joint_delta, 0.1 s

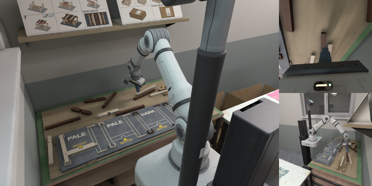R joints 8 47 87 -19 36 78, 704 -137 72, 17 -22 -96, 94 33 10, 0. Torso joints 498. Base. Camera -311 446 751, 74 -43 -51, -51 -86 -1

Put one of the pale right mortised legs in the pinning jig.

R539544397600588401525 B500500500
